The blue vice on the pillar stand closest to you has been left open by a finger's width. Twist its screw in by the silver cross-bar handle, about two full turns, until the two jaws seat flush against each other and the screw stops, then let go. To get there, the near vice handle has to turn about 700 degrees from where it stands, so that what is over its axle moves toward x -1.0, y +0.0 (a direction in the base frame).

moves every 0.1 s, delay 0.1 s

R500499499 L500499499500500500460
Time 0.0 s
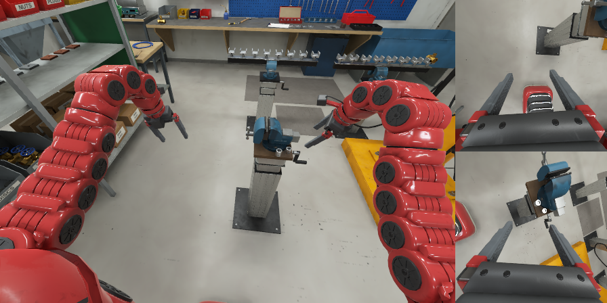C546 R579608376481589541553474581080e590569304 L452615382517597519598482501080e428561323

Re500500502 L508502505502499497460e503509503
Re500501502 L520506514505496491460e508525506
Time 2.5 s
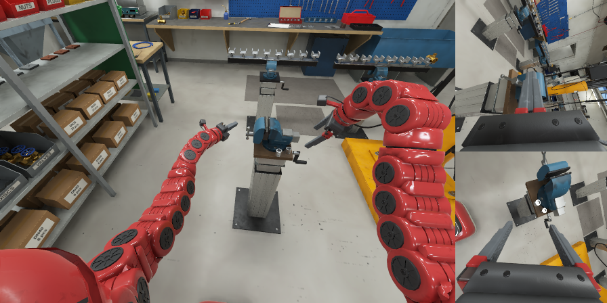C546 R579608376481589541553474581080e590569304 L513636433561521577534406499000e463622330

R499503499
R499505499e501506501 Le500503502
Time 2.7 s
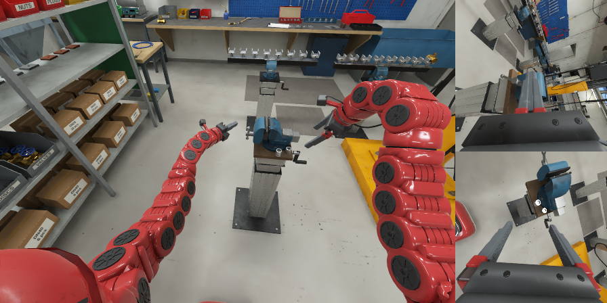C546 R579608376481589541553474581080e590569304 L514636433561521577534406499000e463622331

R499506498e501507501 L499497499
R499508498e501510501 Le500505502
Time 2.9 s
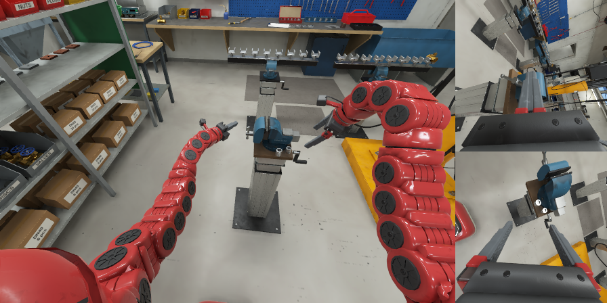C546 R578608376481589541553474581080e590569304 L514635433561521577534406499000e463623330

R500510499e501512501 Le500506502
R500513499e501514502 Le500507502
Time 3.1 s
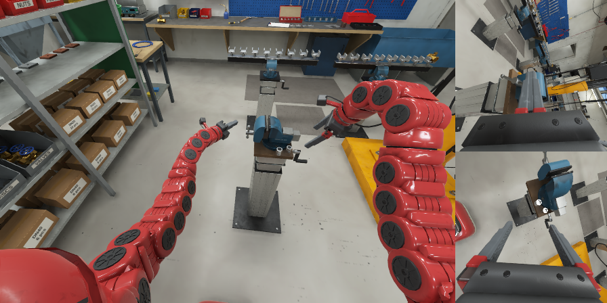C546 R578608376481589541553474581080e590569304 L514633433561521577534406499000e463622331

R500514499e500515502 Le501508503
R499516499e500517501 L500498498e501509503
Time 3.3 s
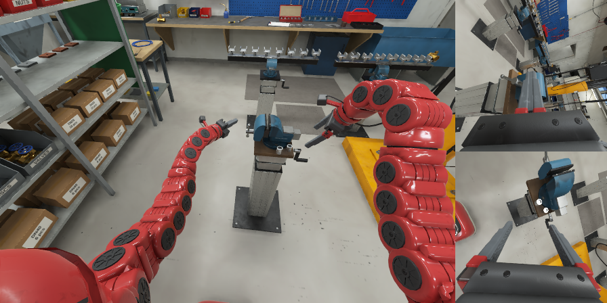C546 R579608376481589541553474581080e590569304 L513631433560521577534406499000e464620331

R499517499e500519501 Le500510503
R499519499e500521501 Le500511503
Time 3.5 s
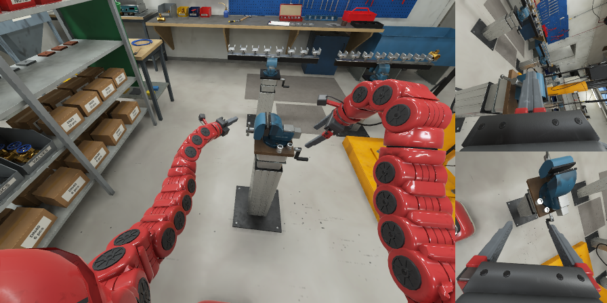C546 R579608376481589541553474581080e590569304 L513628433560521577534406499000e464620331

R499520499e500522502 Le500511504
R499522499e500523501 Le500511505
